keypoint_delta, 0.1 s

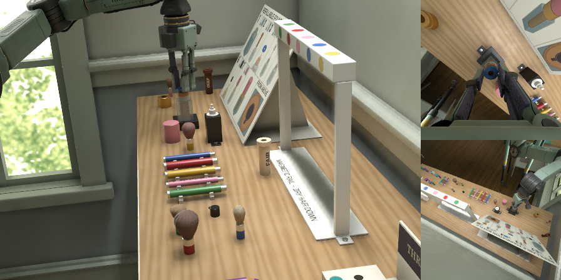R -100 397 1459, 0 100 0, 80 0 -60, 28. Camera 517, -2 36 93, 100 7 0

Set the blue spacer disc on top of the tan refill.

R500507500504500497496500503
